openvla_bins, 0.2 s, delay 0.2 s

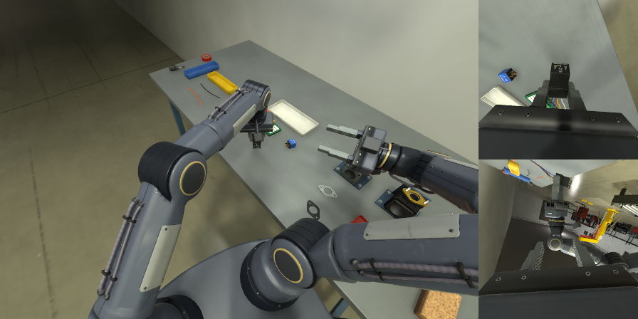R 237 -56 524, -86 -35 38, -44 88 -18, 54. L 66 -82 732, 11 42 90, -99 1 11, 32. Camera 627, 0 -60 -80

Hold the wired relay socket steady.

128 128 128 128 128 128 125 127 139 144 132 126 132 0
